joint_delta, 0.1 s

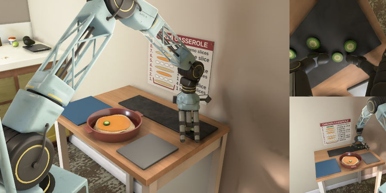R joints 3 44 -16 91 16 48 125, 772 -176 874, 0 1 -100, -87 -50 -1, 39, tips 0 -32 158, 30 123 159, 0 30 160, -30 124 157. Torso joints 458. Base. Camera -273 -534 1496, 80 44 -40, 49 -87 2

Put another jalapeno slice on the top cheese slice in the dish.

R500500500500501499500490t500506500i500503497m500495500r500500500 B500500500
